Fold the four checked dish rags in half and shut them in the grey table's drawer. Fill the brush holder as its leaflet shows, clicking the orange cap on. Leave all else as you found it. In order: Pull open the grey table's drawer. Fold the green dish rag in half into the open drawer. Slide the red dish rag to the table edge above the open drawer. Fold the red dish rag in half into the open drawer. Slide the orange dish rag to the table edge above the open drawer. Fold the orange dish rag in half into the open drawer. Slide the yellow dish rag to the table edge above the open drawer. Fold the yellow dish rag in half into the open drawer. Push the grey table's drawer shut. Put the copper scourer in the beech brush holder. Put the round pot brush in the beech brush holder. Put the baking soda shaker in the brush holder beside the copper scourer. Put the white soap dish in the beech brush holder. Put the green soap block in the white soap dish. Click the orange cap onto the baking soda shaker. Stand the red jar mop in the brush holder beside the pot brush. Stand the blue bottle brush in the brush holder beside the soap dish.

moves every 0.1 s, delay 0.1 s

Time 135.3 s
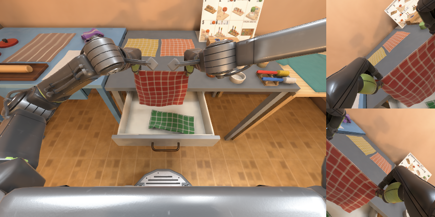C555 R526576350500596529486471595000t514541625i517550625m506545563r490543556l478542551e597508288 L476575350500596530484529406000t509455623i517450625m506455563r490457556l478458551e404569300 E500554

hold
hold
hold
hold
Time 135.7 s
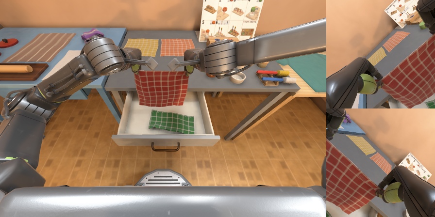C555 R526576349500596529486471595000t514541625i517550625m506545563r490543556l478542551e597508288 L476575350500596530484529406000t509455623i517450625m506455563r490457556l478458551e404569300 E500554

hold
hold
R500502499 L499503499
R500505499 L499506499
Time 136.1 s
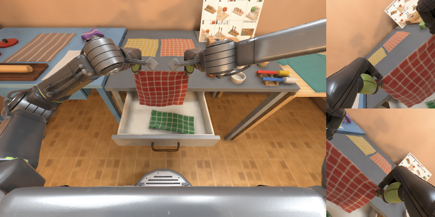C555 R526576349500596529486471595000t514541625i517550625m506545563r490543556l478542551e597508288 L476575350500596530484529406000t509455623i517450625m506455563r490457556l478458551e404569300 E500554

R499507498 L498508498499500499500
R499509497 L498509497
R499510495499500500500 L499510495
R499510494 L499511494499500500500
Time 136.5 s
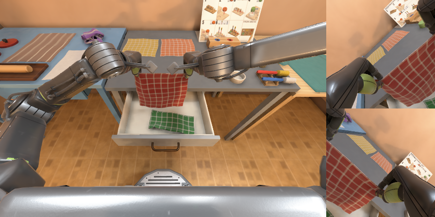C555 R526579349500596529486471595000t514541625i517550625m506545563r490543556l478542551e597510290 L476579350501596529484528405000t509455623i517450625m506455563r490457556l478458551e403571299 E500554

R500509493498501500500 L499510493498500500500
R500508492497501500500 L499508492497500500500
R500507490497500499500 L500507489497500500500
R500506488497500499500 L500506488497500500500
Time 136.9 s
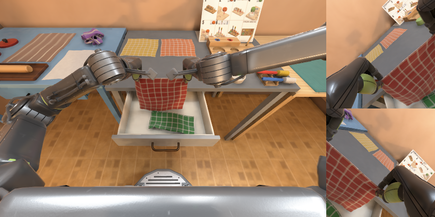C555 R525583346500597526487474596000t514541625i517550625m506545563r490543556l478542551e597512291 L476583347501597526484526405000t509455623i517450625m506455563r490457556l478458551e402574297 E500554

R501506487497500500500 L499506488497500500500
R500507488497500500500 L499507488497500500500
R501508489497500500500 L500507489497500500500
R501508489497500500500 L500508489497499500500
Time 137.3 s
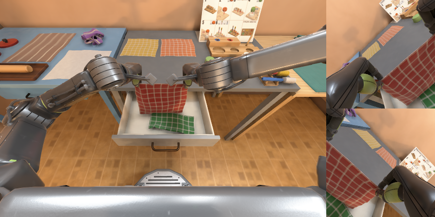C555 R525586341501598522486478597000t514541625i517550625m506545563r490543556l478542551e597512291 L476586342501598522484522404000t509455623i517450625m506455563r490457556l478458551e402575296 E500554

R501507489497500500500 L500508489497500500500
R500507490497500500500 L500508490497500500500
R500508490497500500500 L499508490497500500500
R500508490497500500500 L499508490497500500500
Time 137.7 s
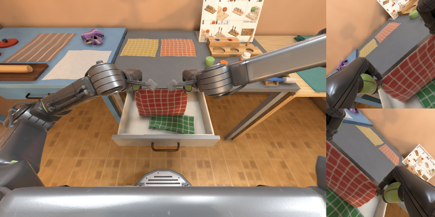C555 R525590337500598518486482598000t514541625i517550625m506545563r490543556l478542551e597513292 L476590338501598518484518403000t509455623i517450625m506455563r490457556l478458551e402577295 E500554

R500508490497500500500e498500501 L500508490497500500500
R501508490497500500500 L500508490497500501500
R500508490497500500500 L499508491496500501500
R500509490496500500500 L500508491496500500500
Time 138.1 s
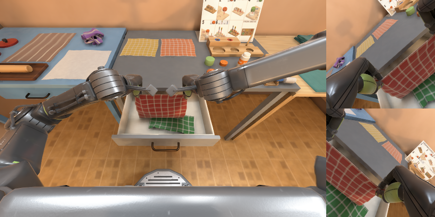C555 R525594333500599514486487598000t514541625i517550625m506545563r490543556l478542551e596514293 L476594334501599513484513402000t508455623i517450625m506455563r490457556l478458551e401579294 E500554

R501509491496500500500 L500509491497500500500
R501509491497500500500 L499509490497500500500e497502496
R500509490497500500500 L499509490497500500500e496501496
R500509490497500500500 L500509491497500500500
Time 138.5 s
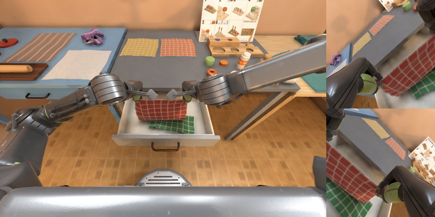C555 R525598329500600508487492599000t514541625i517550625m506545563r490543556l478542551e596516294 L476598330500600508484508402000t508455623i517450625m506455563r490457556l478458551e401581293 E500554

R501509491497500500500 L500509491497500500500
R501509491 L500509491498500500500
R501509491498500500500 L500509491498500500500
R500509491 L500509491498500500500
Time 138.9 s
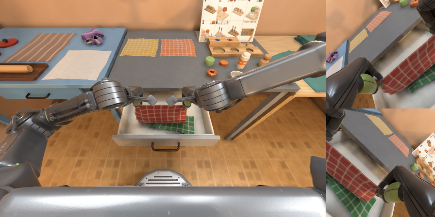C555 R525602325500600505487495599000t514541625i517550625m506545563r490543556l478542551e596518295 L476603326500600505484505401000t508454623i517450625m506455563r490457556l478458551e400582291 E500554

R500509491498500500500 L499509491
R501509491 L499509491499500500500
R501508492499500500500 L500508492498500500500
R501508493499500500500 L500508493
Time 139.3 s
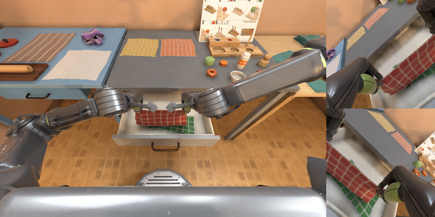C555 R525606322500600502486498599000t514541625i517550625m506545563r490543556l478542551e595521297 L476607322500600502484502401000t508454623i517450625m506455563r490457556l478458551e399585289 E500554

R500507494 L500506494499500500500
R500505495499500499500 L500504496
L499502498
hold
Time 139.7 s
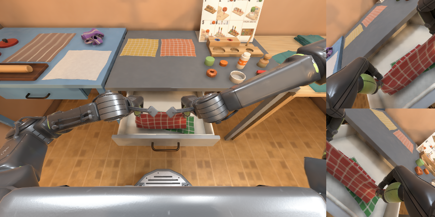C555 R525610319500600501486499599000t514541625i517550625m506545563r490543556l478542551e595523298 L476610320501600500484501401000t508454623i517450625m506455563r490457556l478458551e399586288 E500554

L500499499
hold
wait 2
R500501499 L500501499
R500504500 L500504500
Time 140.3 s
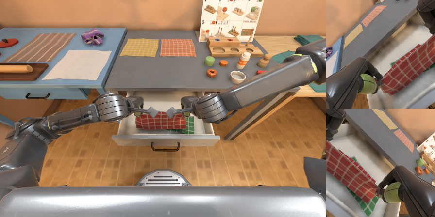C555 R525610319501600500486500599000t514541625i517550625m506545563r490543556l478542551e594523299 L476610320501600501484501401000t508454623i517450625m506455563r490457556l478458551e399586287 E500554

R500505500500500501500e504510501 L499505500499500501500
R500505501e505512501 L499505501
R500505501e503511502 L500504501
R500504501e501508502 L500504501
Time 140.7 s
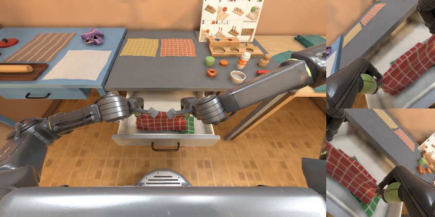C555 R525612320500600500487500599000t514541625i517550625m506545563r490543556l478542551e595526299 L476613320500600500484499401000t508454623i517450625m506455563r490457556l478458551e399587287 E500554

R499503502e502506501 L500504502
R499502503 L499503503
R500503503 L499503503
R500503503 L500503503
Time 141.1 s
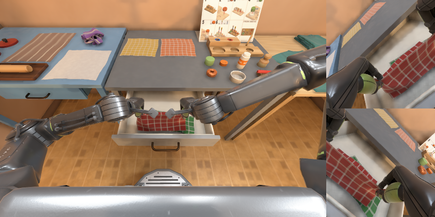C555 R525614321500600500487500599000t514541625i517550625m506545563r490543556l478542551e595529300 L475615322500600500484499401000t508454623i517450625m506455563r490457556l478458551e399587286 E500554

R500503504 L500503504
R500501505 L499501504
R500501504 L499501504
R499501504 L499501504
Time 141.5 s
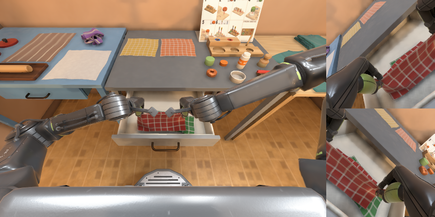C555 R524615323500600500487500599000t514541625i517550625m506545563r490543556l478542551e595530300 L475616324500600500484499401000t508454623i517450625m506455563r490457556l478458551e398588286 E500554

R500501504 L500502504
R500501504 L499502505i506530483
R500502504 L499502504
R499502504 L499502504
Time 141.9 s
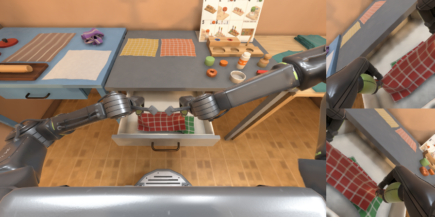C555 R524616325500600500486500599000t514541625i517550625m506545563r490543556l478542551e595531301 L475617326500600500484499401000t508454623i517450625m506455563r490457556l478458551e398588286 E500554

R500501504 L500502504
R500501504 L499502504
R500502504499500500500 L499502504
R500503504 L499502504499500500500
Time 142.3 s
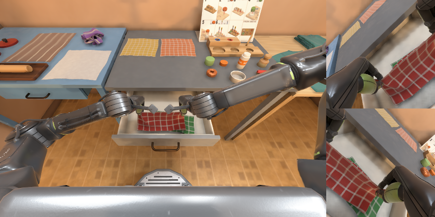C555 R524617328500600500486500599000t514541625i517550625m506545563r490543556l478542551e594531301 L475619328500600499484499401000t508454623i517450625m506455563r490457556l478458551e398588286 E500554

R500502504 L500502504
R500502504 L500502504
R500502504 L500503503
R500503503499500500500 L500503503
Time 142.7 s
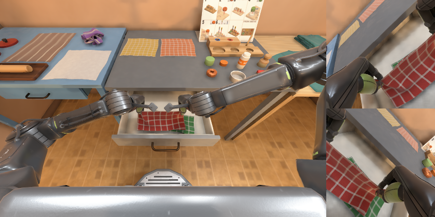C555 R524619330500600499486501599000t514541625i517550625m506545563r490543556l478542551e594532301 L475620330500600499484498401000t508454623i517450625m506455563r490457556l478458551e399588286 E500554

R500503503 L500503504499500500500
R500502503 L500503504
R500502504 L499503504
R500503504 L499503503
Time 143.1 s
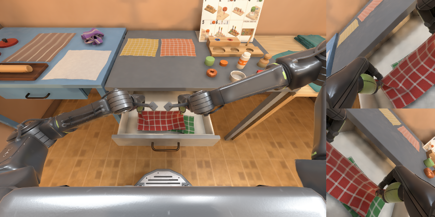C555 R524620331500600498486502599000t514541625i517550625m506545563r490543556l478542551e593533302 L475622332500600497484497401000t508454623i517450625m506455563r490457556l478458551e399588286 E500554

R500503503499500500500 L499503503
R500503503 L500503503499500500500
R500503503 L500503503e500497502
R500503503 L500503503
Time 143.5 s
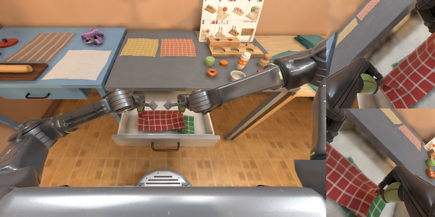C555 R524622333500600497486503599000t514541625i517550625m506545563r490543556l478542551e593534303 L475624334500600496484496401000t508454623i517450625m506455563r490457556l478458551e399589286 E500554

R500503503 L499503503
R500503503499500500500 L500504502
R500503502 L499504503499500500500
R500503502e500506501 L499504503
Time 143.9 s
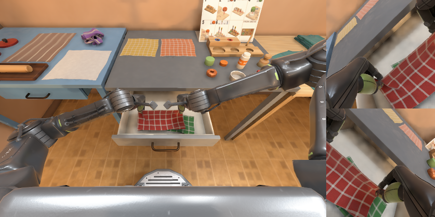C555 R524624335500600496486504599000t514541625i517550625m506545563r490543556l478542551e592535303 L474626335500600496484496401000t508454623i517450625m506455563r490457556l478458551e399588286 E500554

R500504503e501508501 L500503503
R500504503e503509500 L500504502
R500504502499500500500 L499504502
R500503502 L499504502499500500500
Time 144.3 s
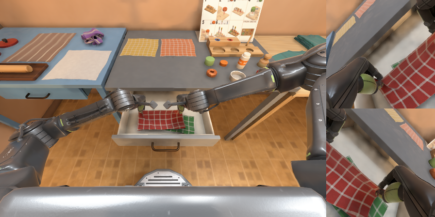C555 R523626336500600496486504599000t514541625i517550625m506545563r490543556l478542551e593538303 L474628336500600495484495401000t508454623i517450625m506455563r490457556l478458551e400589286 E500554

R500503502 L499503502
R500504502 L500504502
R500504502499500500500 L500504502
R500504502 L500504502500500500500
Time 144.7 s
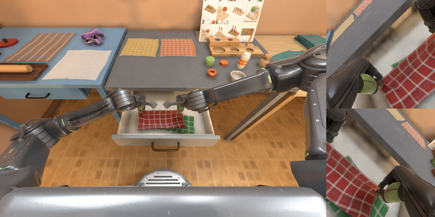C555 R523628337500600495486505599000t514541625i517550625m506545563r490543556l478542551e592539304 L474630338500600494484494401000t508454623i517450625m506455563r490457556l478458551e400589286 E500554

R500505502 L500504502
R500505501 L500504502499500500500
R500504501 L500504501
R501504501499500500500 L500504501
